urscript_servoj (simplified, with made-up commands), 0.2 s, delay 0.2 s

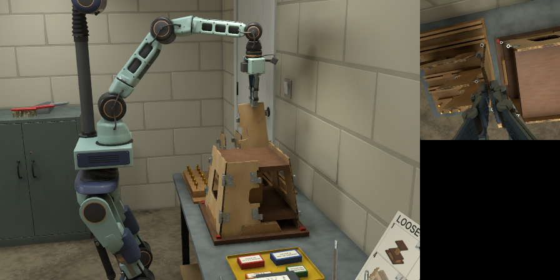R joints -6 33 -26 67 18 83 -24, 593 -71 422, 2 7 -100, 10 -99 -6, 5. Torso joints 406. Base. Camera 118 -1864 742, 16 96 -25, 99 -17 -2
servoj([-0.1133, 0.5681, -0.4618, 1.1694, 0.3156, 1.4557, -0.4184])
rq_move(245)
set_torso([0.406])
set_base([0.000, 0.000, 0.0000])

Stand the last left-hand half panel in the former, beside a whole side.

servoj([-0.0147, 0.6785, -0.4300, 1.2909, 0.3884, 1.2806, -0.4728])
rq_move(255)
